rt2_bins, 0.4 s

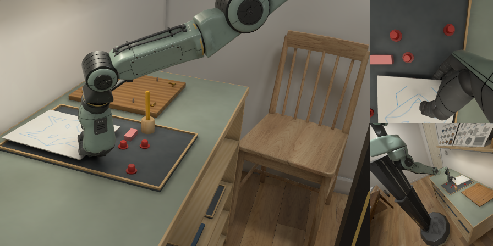R 432 560 47, 82 0 -57, -57 0 -82, 28, tips 20 24 148, 19 89 150, 8 53 90, -14 48 80. Camera -499 964 616, 70 -54 -46, -59 -81 6

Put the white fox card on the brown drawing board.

0 127 128 133 127 111 128 211 128 134 129 129 119 128 128 128 128 128 128 128
